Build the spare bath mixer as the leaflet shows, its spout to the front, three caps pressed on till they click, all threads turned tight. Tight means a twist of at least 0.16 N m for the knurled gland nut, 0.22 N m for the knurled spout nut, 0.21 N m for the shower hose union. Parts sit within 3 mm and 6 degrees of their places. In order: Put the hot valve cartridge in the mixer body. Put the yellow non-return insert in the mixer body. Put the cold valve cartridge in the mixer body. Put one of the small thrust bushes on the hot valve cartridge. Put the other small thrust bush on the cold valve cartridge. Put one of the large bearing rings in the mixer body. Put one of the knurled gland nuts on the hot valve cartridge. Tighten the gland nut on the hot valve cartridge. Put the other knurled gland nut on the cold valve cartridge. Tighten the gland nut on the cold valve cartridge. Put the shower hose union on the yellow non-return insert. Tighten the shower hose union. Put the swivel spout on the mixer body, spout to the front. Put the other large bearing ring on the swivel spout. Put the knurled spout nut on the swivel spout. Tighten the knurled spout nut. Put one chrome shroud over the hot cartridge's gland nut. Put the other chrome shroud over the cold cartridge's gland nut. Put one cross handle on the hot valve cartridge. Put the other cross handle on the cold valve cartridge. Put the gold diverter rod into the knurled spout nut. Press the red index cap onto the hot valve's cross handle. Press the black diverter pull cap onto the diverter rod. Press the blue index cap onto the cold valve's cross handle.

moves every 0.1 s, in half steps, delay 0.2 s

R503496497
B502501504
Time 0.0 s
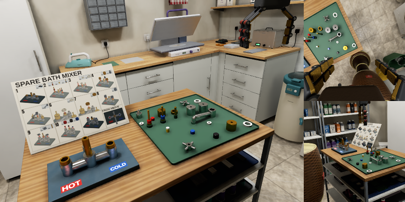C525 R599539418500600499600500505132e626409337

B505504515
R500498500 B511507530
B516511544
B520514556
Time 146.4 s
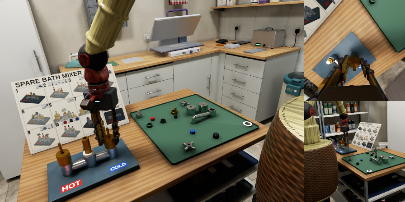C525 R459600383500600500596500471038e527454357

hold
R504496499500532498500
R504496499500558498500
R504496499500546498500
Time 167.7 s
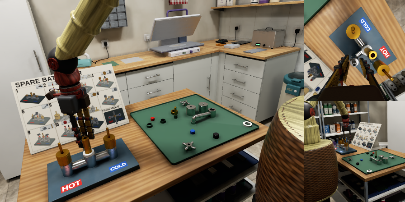C525 R436602387501600500484500401037e516469358

hold
hold
R504496499500456500500
R504496499500412500500
R504496499500392500500
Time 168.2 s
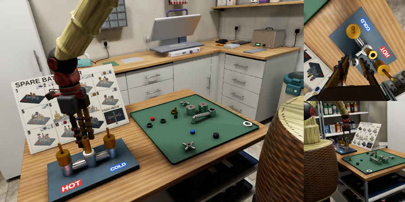C525 R435602387501600500487500401037e516469358

R504496499500392500500
R504496499500392500500
R502496500500392500500
R502496500500392500500
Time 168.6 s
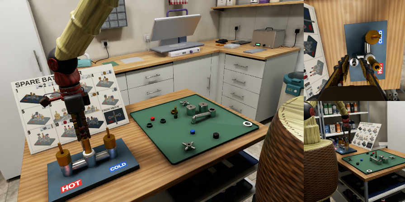C525 R436602387501600500559500419037e516469358

R504496499500392500500
R504496499500392500500
R504494499500392498500
R502494500500390498500
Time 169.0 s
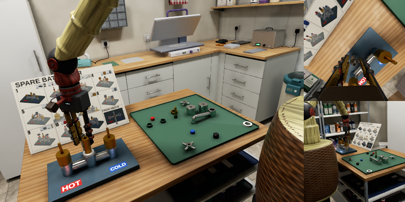C525 R436602387501600500599499485037e516469358

R502496500500390500500
R504498499498392500500
R504496501500392500500
R504496501500392500500
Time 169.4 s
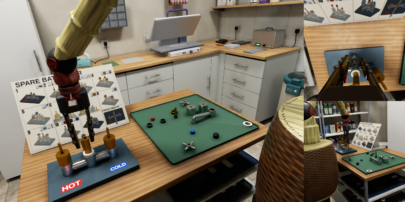C525 R435602387501600500580499560037e516469359

R504496499500392500500
R504496499500392500500
R502494500500392500500
R502496500500392500500
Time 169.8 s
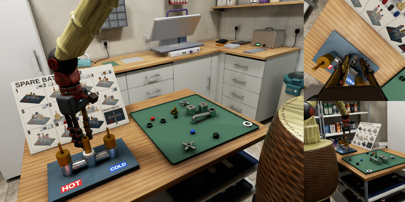C525 R436602387501600500515500599037e516469359

R502496500500392500500
R504496499500392500500
R504496499500392500500
R504496499500392500500
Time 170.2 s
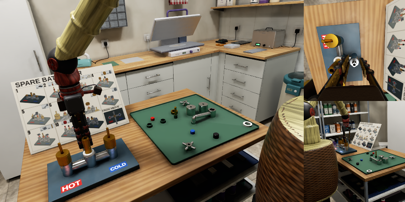C525 R435602387501600500441500581037e516469359

R504496499500390500500
R504496499500390500500
R504496499500392500500
R502496500500392500500
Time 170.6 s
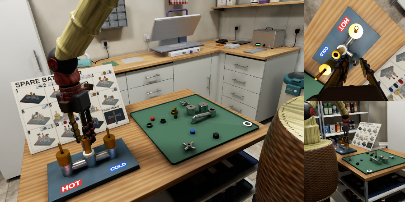C525 R436602387501600500401501515037e516469359

R502494500500392500500
R504496499500392500500
R504496499500398500463
R504496499500432500500
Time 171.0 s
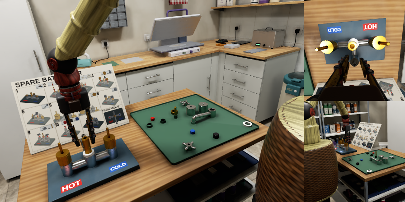C525 R435602387501600500420501441037e516469359

R502494500500468500500
hold
R504496499
hold
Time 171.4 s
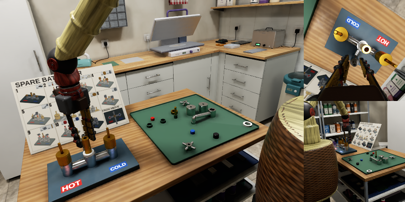C525 R435602387501600500451501413033e515469358

hold
hold
hold
R504496499500544500500
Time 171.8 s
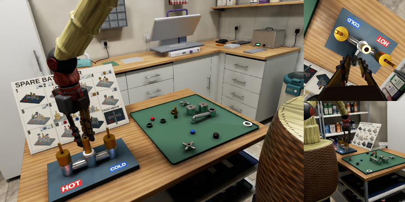C525 R435602387501600500451501413028e516469358

R504496499500586500500
R504496499500606500500
R506496499500608500500
R506496499500610500500
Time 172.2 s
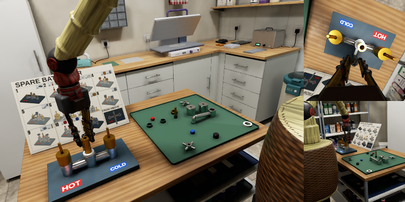C525 R435602387501600500421501438028e515469359

R506496499500608500500
R506496499500608500500
R506496499500608500500
R506496499500608500500
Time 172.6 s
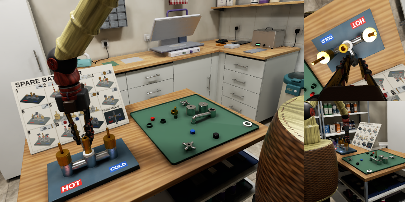C525 R435602387501600500401501512028e516469359

R504496499500608500500
R503496497502610500500
R503498497502610500500
R503498497500608500500
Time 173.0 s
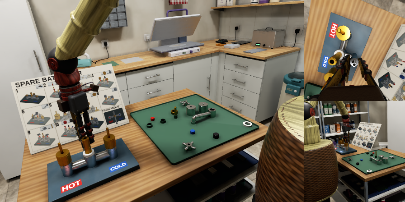C525 R435602387501600500438501579028e516469359

R504498499500608502500
R504496499500608502500
R504496499500608502500
R503496497500608500500
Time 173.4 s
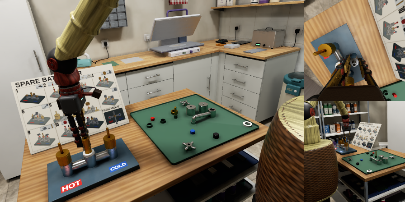C525 R435602387501600500512500599028e515469359

R503496497500608500500
R504496499500608500500
R504496499500608502500
R504496499500610502500
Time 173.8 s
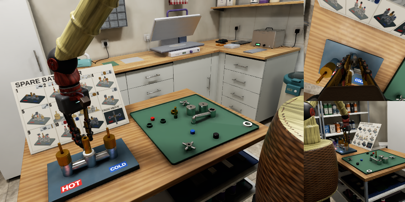C525 R435602387501600500578499562028e515469359

R504496499500610500500
R502496500500608500500
R502496500500608500500
R504496499500608500500
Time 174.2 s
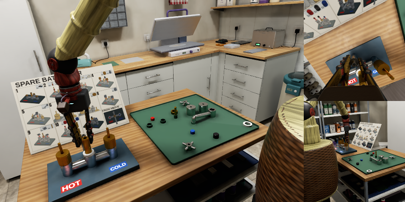C525 R435602387501600500599499488028e516469359

R504496499500608500500
R504496499502608500500
R504496499502608500500
R504496499502608500500
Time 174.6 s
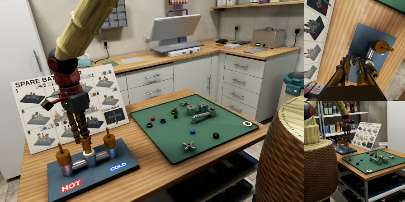C525 R435602387501600500562499422028e515469359

R504496499500602502510
R504496499502570501509
R504496499502532500500
hold
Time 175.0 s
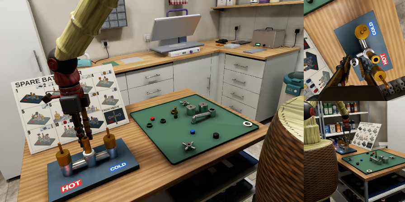C525 R435602387500600499493499400028e516469359

R504496499500502500500
hold
hold
hold
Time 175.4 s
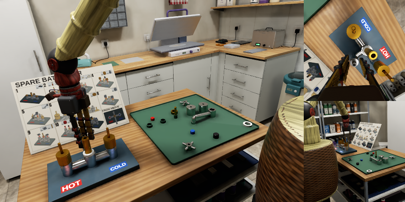C525 R436602387501600500485500401037e516469359

hold
R502496500500456500500
R502496500500412500500
R504496499500392500500
R504496499500392500500
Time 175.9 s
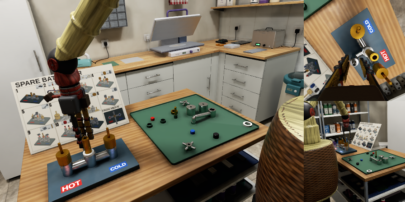C525 R435602387501600500515500401037e515469359

R504496501500392500500
R504496501500392500500
R504496499500392500500
R502496500500392500500
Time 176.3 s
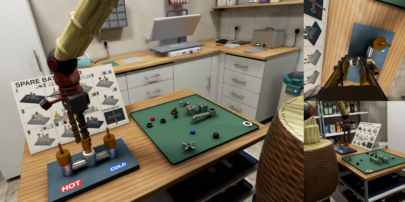C525 R435602387501600500581499441037e515469359

R502496500500392500500
R504496499498392500500
R504496499498392500500
R504494499500392500500
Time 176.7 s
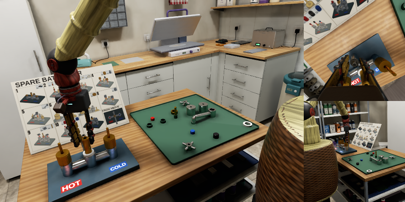C525 R435602387501600500599499515037e515469359

R502494500500392500500
R502496500500392500500
R504496499500392500500
R504496499500392500500
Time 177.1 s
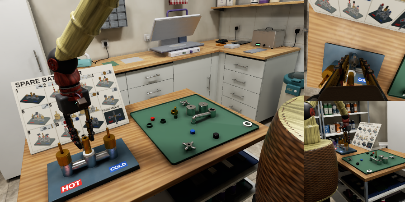C525 R435602387501600500559500580037e515469359

R504496499500392500500
R502496500500392500500
R504496499500392500500
R504496499500392500500
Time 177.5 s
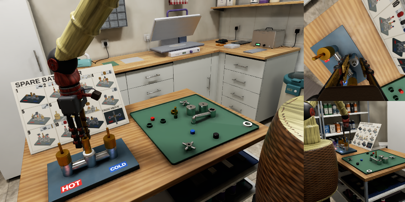C525 R435602387501600500485500599037e515469359

R504496499500392500500
R502496500500392500500
R502496500500392500500
R504496499500392500500
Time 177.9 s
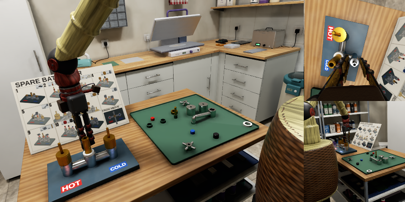C525 R435602387501600500420501560037e515469359

R504496499500392500500
R504496499500392500500
R504496499500392500500
R504496499500392500500
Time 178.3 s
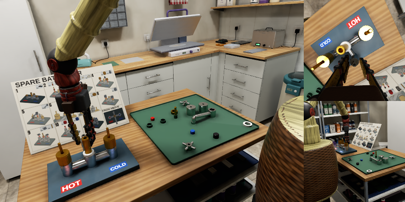C525 R435602387501600500401501486037e515469359

R502494500498392500500
R502494500498398500463
R502496500500432500500
R504498499500468500500
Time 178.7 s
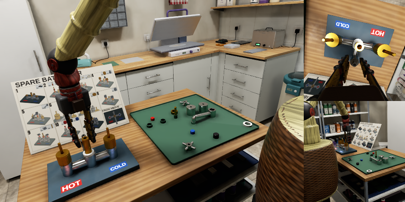C525 R435602387501600500439500421037e515469359

hold
hold
hold
hold
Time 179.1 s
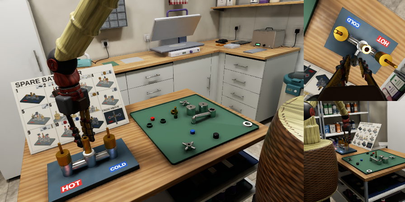C525 R435602387501600500451500413029e515469359

hold
R504494499500546500500
R504494499500592502500
R504494499500614502500
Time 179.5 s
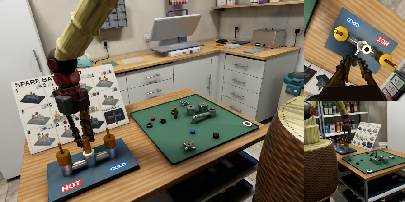C525 R435602387501600500441501419028e515469359

R506494499500614500500
R506494499500614500500
R506494499500614500500
R506494499500616500500
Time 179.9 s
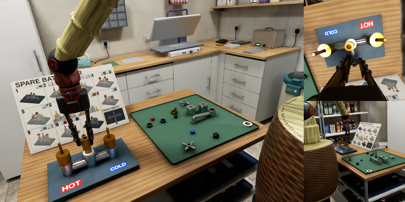C525 R435602387501600500401501488028e516469359

R506494499500616500500
R506494499500614500500
R506494499500614500500
R506494499500616500500
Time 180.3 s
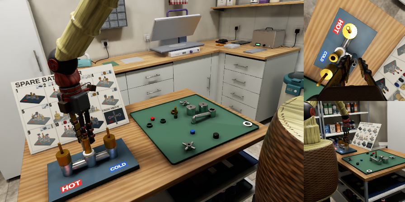C525 R435603387501600500424501565028e516469359

R504494499500616500500
R504494499500614500500
R504494499500614500500
R503494497502616500500
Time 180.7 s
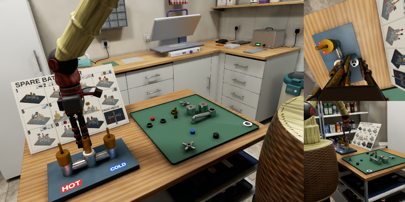C525 R435603387501600500497500600028e516469359

R503494497502616500500
R503494497500614500500
R504494499500614500500
R504494499500614500500
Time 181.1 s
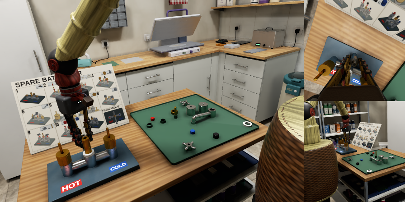C525 R436603387501600500572499569028e516469359

R504494499502616500500
R504494499502616500500
R504494499500610500500
R504494499500592500500
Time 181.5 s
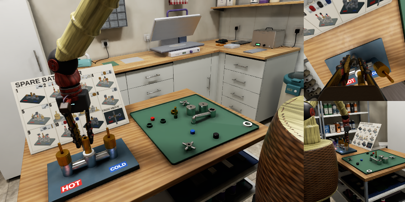C525 R435603387501600500600499493028e515469359

R504494499500568500500
R504494499500538500500
hold
hold
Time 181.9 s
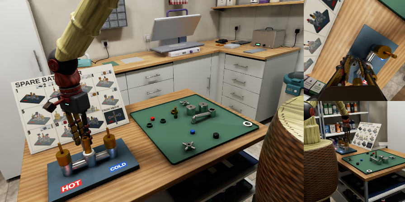C525 R435603387501600500584499446028e515469359

hold
R504494499500536500500
R504494499500572500500
R504494499502588500500
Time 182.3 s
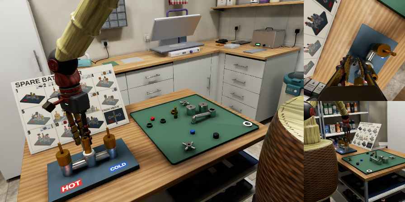C525 R435603387501600500578499438028e515469359

R502496500500588500500
R504496499500578502500
R504496499500564502500
R502496500500538500500
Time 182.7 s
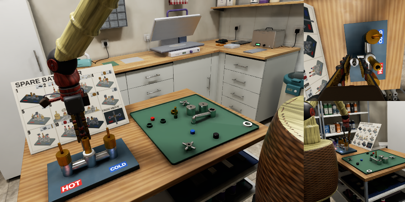C525 R435603387501600500530500405029e516469359

hold
hold
hold
R504496499502502500512
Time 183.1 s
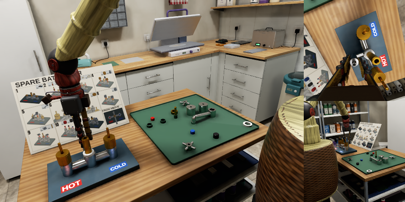C525 R435603387501600499514499401028e515469359

hold
hold
hold
hold
hold
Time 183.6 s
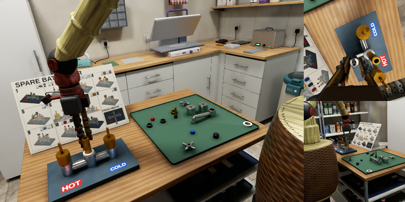C525 R435603387501600500513500401029e515469359

hold
hold
R502488500
R502472500
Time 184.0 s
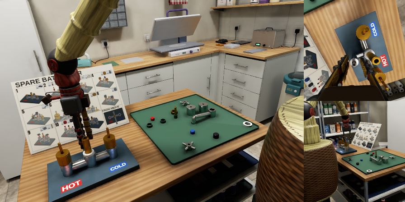C525 R435603387501600500513500401040e515469359

R504446501500500502503
R506420501
R518410506500498500500
R539424515500496498500
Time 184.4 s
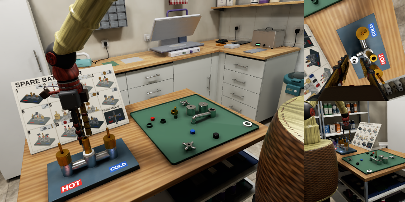C525 R436593387500600500513500401040e518463358

R564448528500494498500
R586472541500494500500
R598490547500494500500
R604504549500492498500
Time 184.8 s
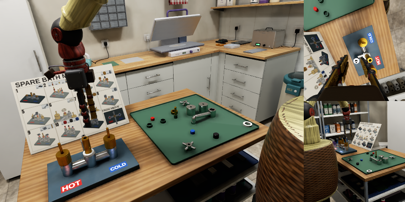C525 R447582392500600501517501401043e528451359

R602510548500492498500
R602516548500492498500
R600516548500492498500
R602516548500492500500
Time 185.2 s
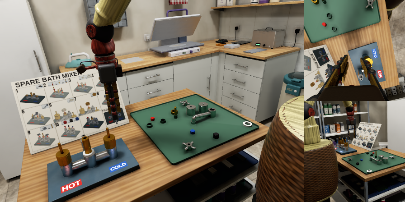C525 R468584402500600500522500402043e538445364

R602516548500492500500
R604516547501492498500
R602518548501492498500
R602518548502492500500
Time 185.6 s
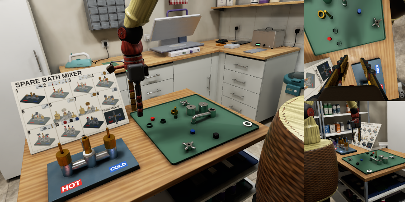C525 R489589412500600499528499404043e547441370

R602518548500494498500
R602516548500492498500
R602516548502492500500
R602518548502492500500
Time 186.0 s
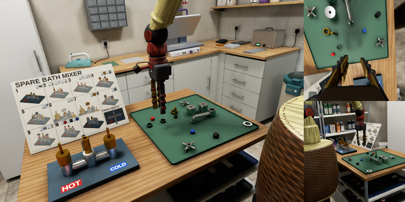C525 R510593422500600499533499406043e556440377

R600516548502492500500
R602518548501492498500
R602516548501492498500
R602516550501492498500
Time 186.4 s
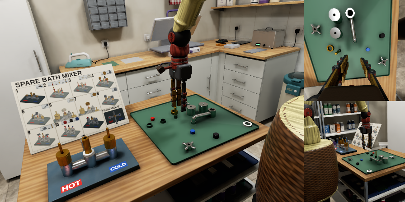C525 R531597432500600499539499408043e566441384

R602518548500492498500
R602520548500492498500
R595520543502494500500
R583518538502494500500
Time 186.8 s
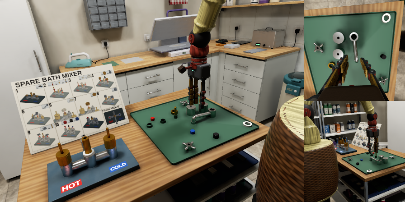C525 R552601442500600499544499410043e576443392

R563516530
R542514519501496498500
R521508509
R507502502
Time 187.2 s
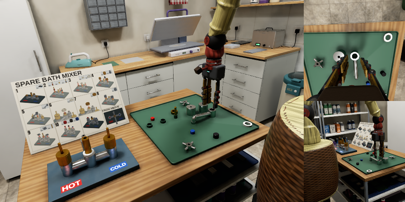C525 R566606448500600499547499412043e583446398

hold
hold
hold
hold
